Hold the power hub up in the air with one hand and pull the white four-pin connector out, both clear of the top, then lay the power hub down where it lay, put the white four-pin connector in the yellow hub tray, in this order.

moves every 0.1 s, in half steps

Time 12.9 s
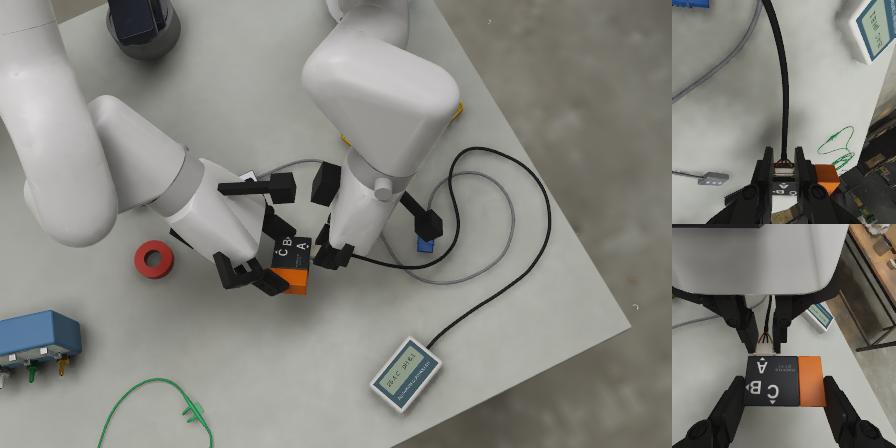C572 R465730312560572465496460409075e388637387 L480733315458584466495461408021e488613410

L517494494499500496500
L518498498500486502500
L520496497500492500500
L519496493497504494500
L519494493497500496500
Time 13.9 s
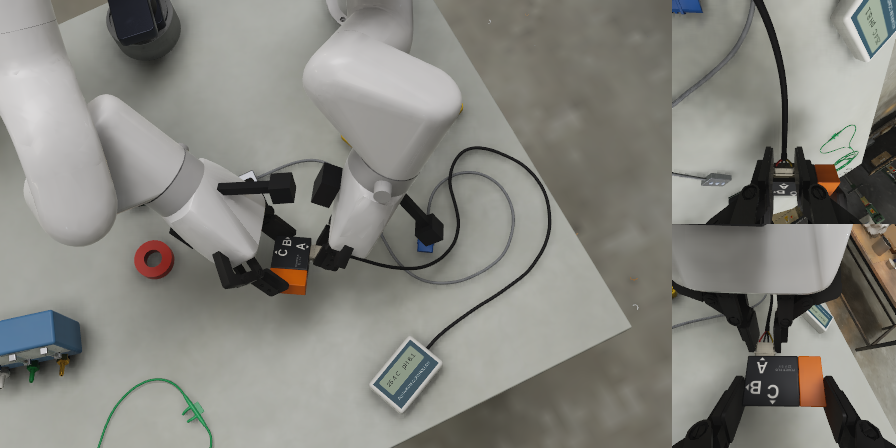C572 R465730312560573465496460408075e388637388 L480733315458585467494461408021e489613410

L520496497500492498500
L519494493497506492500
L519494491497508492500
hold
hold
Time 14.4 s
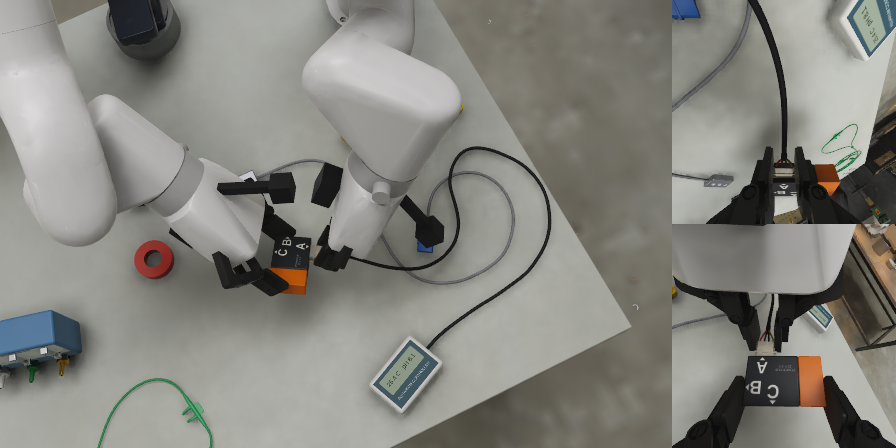C572 R465730312560572465496460408075e388637388 L480733315459585468490461409021e489613410

L518498498500488502500
L518498500501480504500
L518496498500490500500
L511494494497506496500
L502498498500504498500
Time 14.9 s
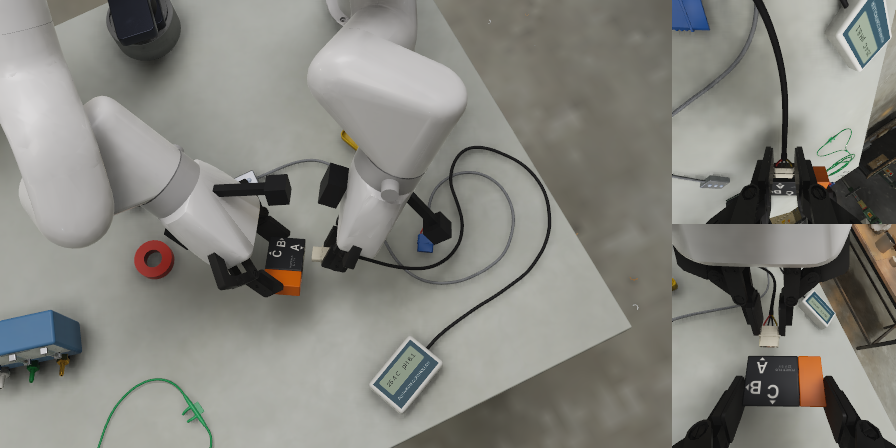C572 R463731312558574466497460408075e387637387 L482732315460585466493460409021e489613411

L501502504501490504500
L501502504501486506500
hold
hold
hold
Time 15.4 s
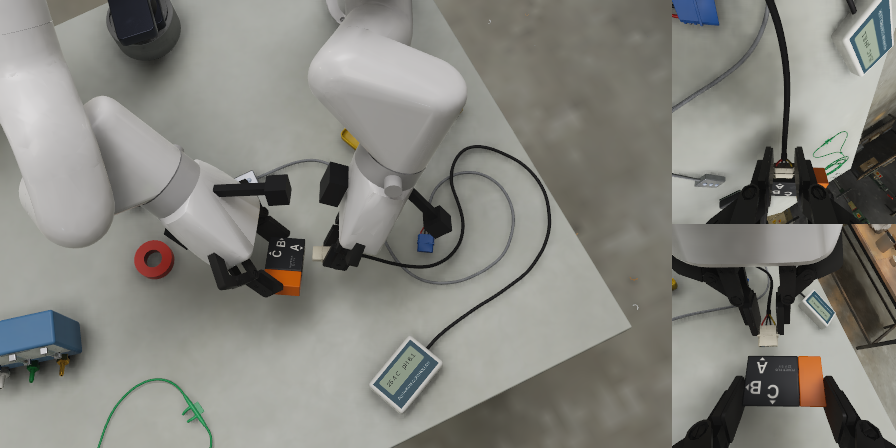C572 R463731312558574466497460408075e387637387 L482732315460584464500461408021e488613411

R500502502504506497500 L512488511501508496500
R503506504507512495500 L523478523501518492500e468500533
R505512507513520492500 L533472536501528490500
R507514509519526489500 L530476546502534488500
R508518511520528487500 L531478548502536486500
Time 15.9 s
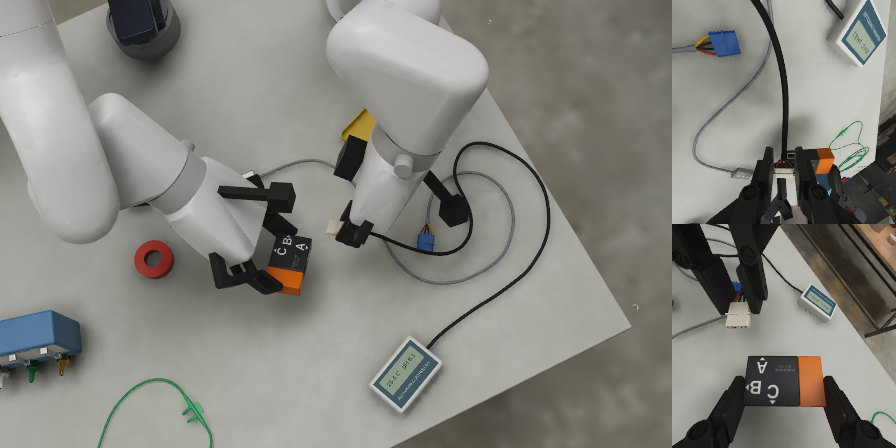C572 R464733313557574465481470406075e387636386 L488727322461587471480462410021e482614418

R507520509520530487500 L528482547504538485500
R508526511520530487500 L527490547504538485500
R510528511520530487500 L522492545504540485500
R508536511520528487500 L518496546502538486500
R505542509518528487500 L518498544502538486500
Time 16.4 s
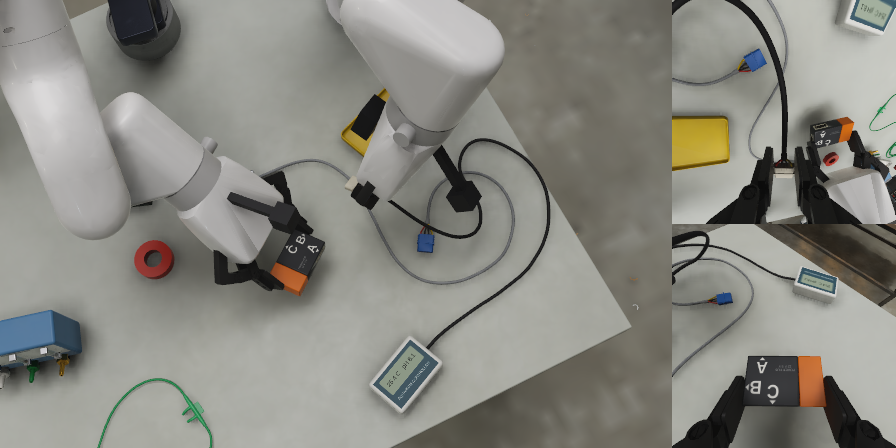C572 R466740316556575464456490411075e388637386 L494725334465593485448468421021e475615425

R505548507517524490500e530540514 L516502544502538486500
R505548507513518490500e532544514 L516504542502538486500
R503540504507510493500 L516506542502538486500
R500528500 L514508543504538485500
R500514500 L514510541502536484500
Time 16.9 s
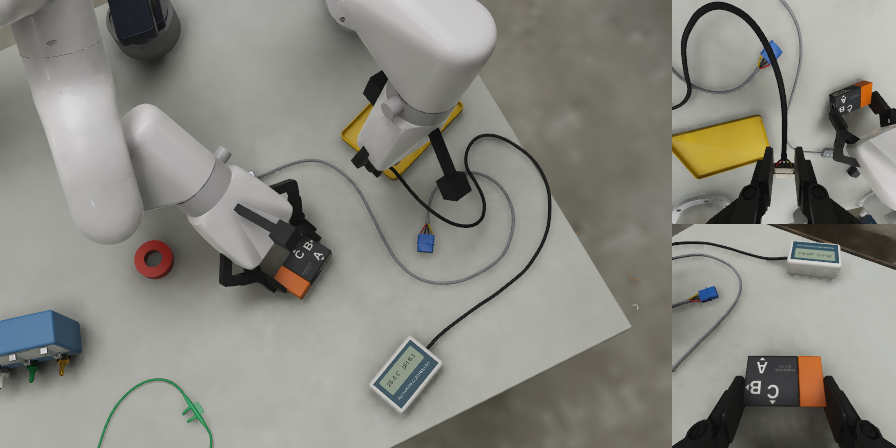C572 R467750317556574463446500416075e394646388 L497726344474597497422477442021e471617430

R500504500500500500500 L512514543502536484500
L514516543502538486500e477512523
L514516543502538486500
R500500500 L514522545502538486500
L512526545502536484500
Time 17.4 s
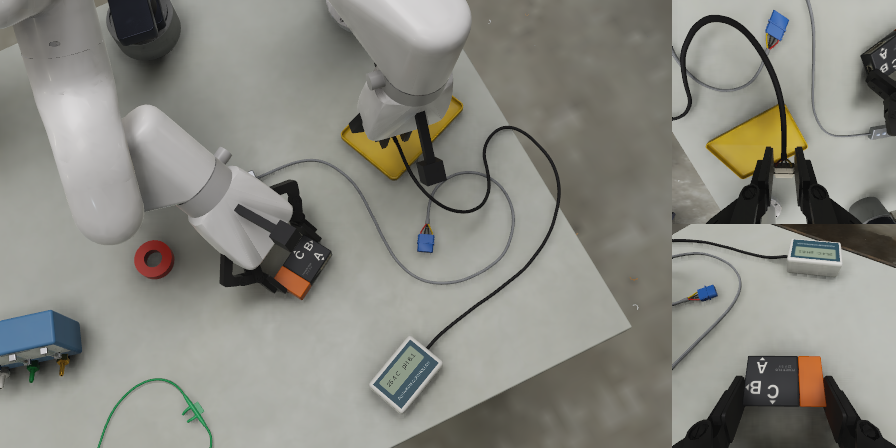C572 R467750317556574463446500416075e395646388 L500731355487599504405489470021e467619436

L512532547502536484500
L514536545502536486500
L514540541502532488500
L512536533501524490500
L507524521499514494500
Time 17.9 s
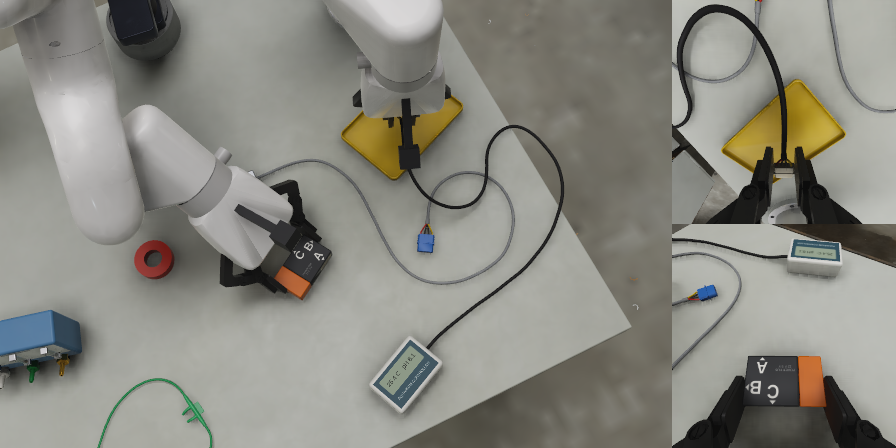C572 R467750317556574463446500416075e395646388 L504740365499600508400500495021e466621440

L503510510
hold
hold
hold
R500500500500500500514
hold
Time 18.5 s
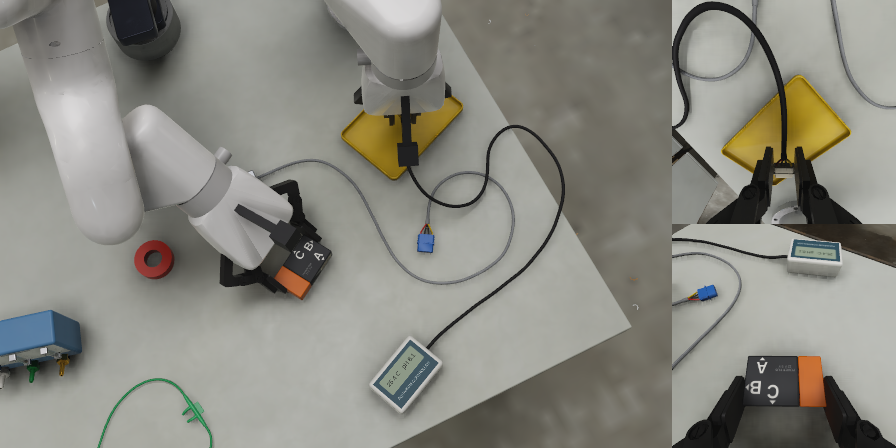C572 R467750317556574463446500416076e395646388 L504740365499600507400500496021e466621441

hold
hold
hold
hold
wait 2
R489476508 L501518506
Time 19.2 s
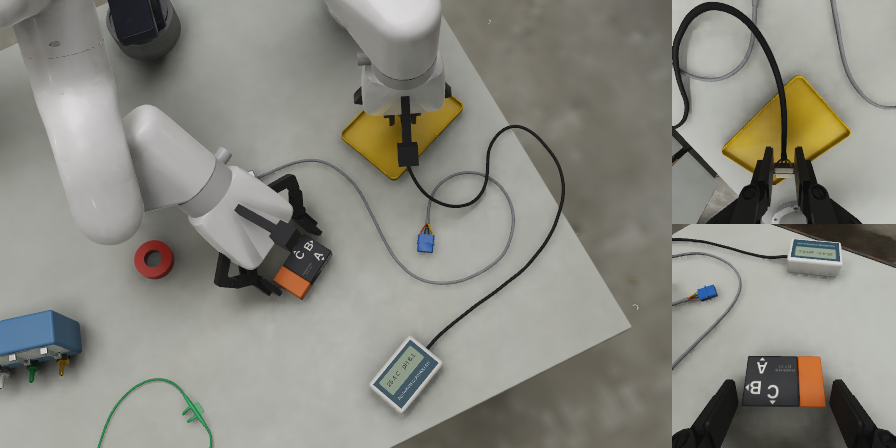C572 R467750317556574463446500416089e395646388 L504740365500600507400500496021e466621441

R478448515 L502534512
R469416522 L500542516
R461408527e408410506 L501532506
R463410525 L499524504500500498500
R468432518 L500516502
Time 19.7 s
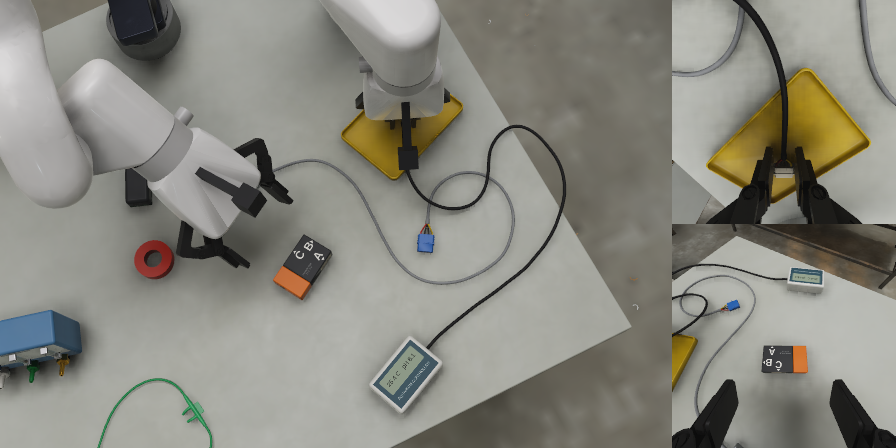C572 R459730322557574464446500416089e378629390 L504748368500600508400500496021e471617434

R481462511 L500508500
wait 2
R500500500
hold
L500500500
L500500500500500500514
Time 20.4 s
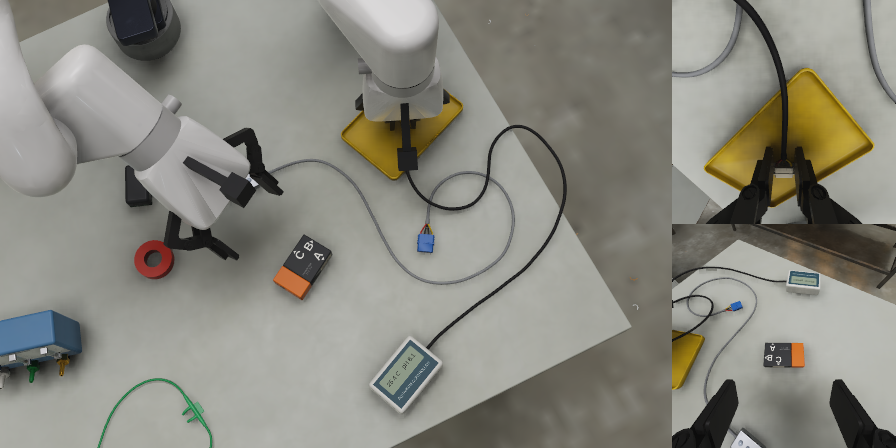C572 R457727323556574463446500416089e370624388 L504749368500600507400500496021e472617432

hold
hold
hold
hold
hold
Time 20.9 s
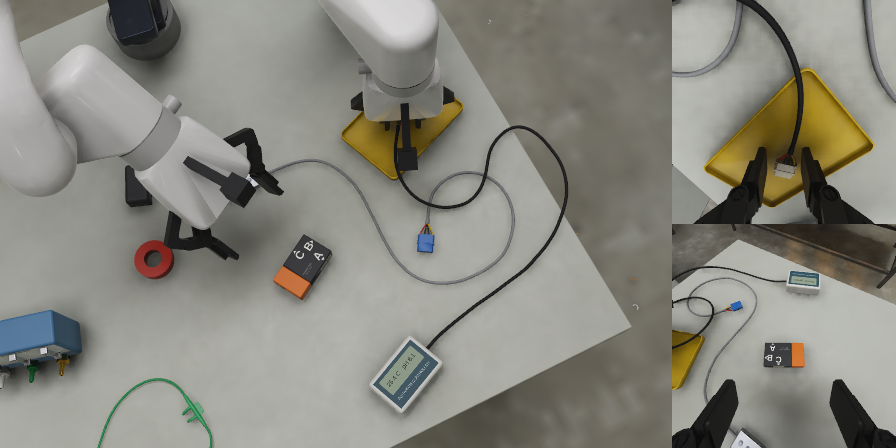C572 R457727323556574463446500416089e370624388 L504749368500600507400500496036e472617432

L500490498500500500509
L500470498
L499440496500500500540
L500414498500500500540
L502406498500500500540
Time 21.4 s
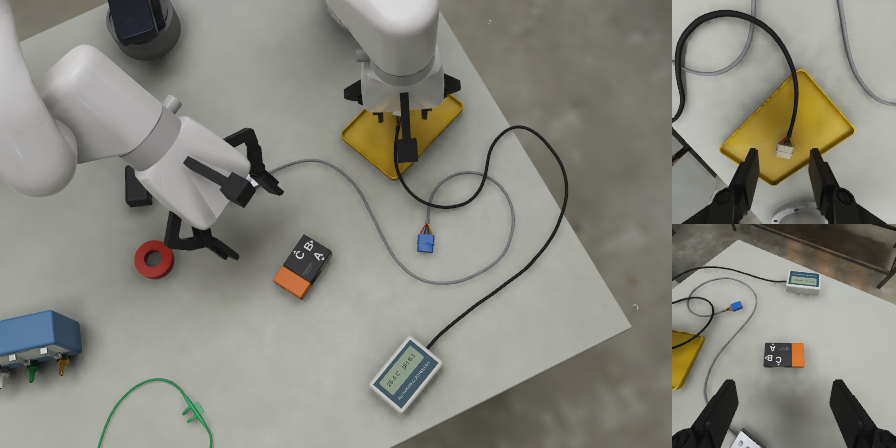C572 R457727323556574463446500416089e371624388 L504739367500600507400501496056e464624445

L502416500502500502534
L500440500
L500470500
hold
hold
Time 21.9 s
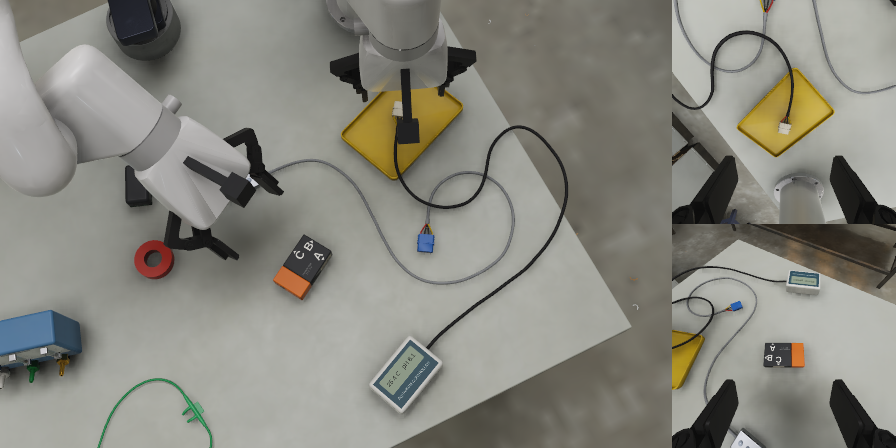C572 R457727323556574463446500416089e370624388 L504726367500600507400500496089e459630453

hold
hold
hold
hold
hold
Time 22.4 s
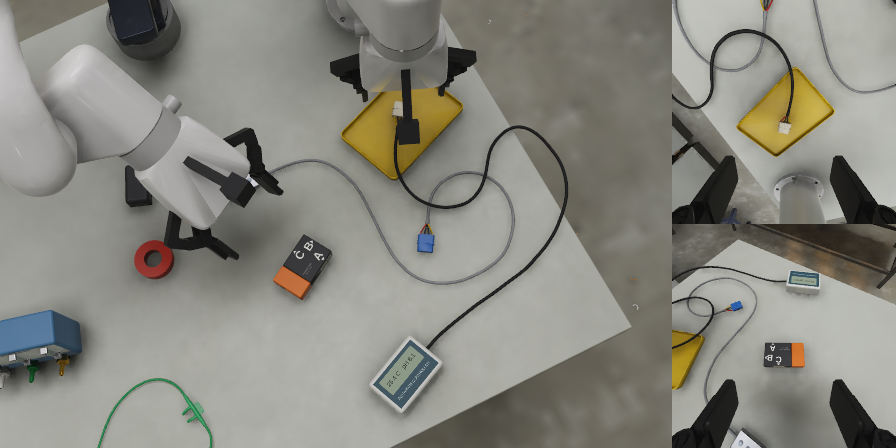C572 R457727323556574463446500416089e370624388 L504726367500600508400500496089e459630453

hold
hold
hold
hold
hold
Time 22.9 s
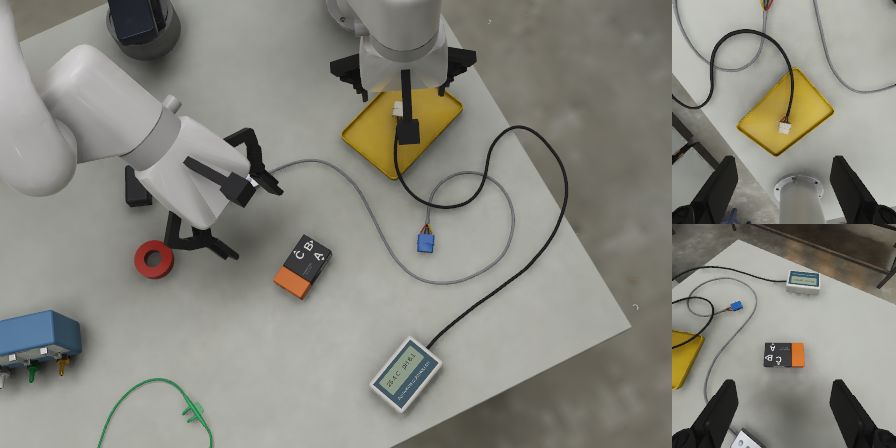C572 R457727323556574463446500416089e370624388 L504726367500600508400500496089e459630453

done
